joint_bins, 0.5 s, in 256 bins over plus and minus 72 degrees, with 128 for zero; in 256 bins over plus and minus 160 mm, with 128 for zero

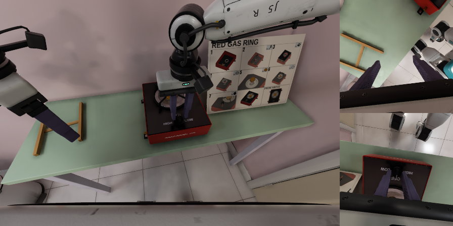R joints 121 15 -115 102 -63 70 64, 404 -34 125, 0 0 -100, -20 98 0, 32. L joints 123 73 -103 129 109 -99 22, 325 297 176, 0 0 -100, -55 -83 0, 100. Torso joints 305. Base. Head 0 52. Camera 145 0 466, 61 0 -79, 0 -100 0

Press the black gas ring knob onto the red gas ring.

137 152 130 132 132 143 111 143 128 128 128 128 128 128 128 199 128 128 128 128 128 128
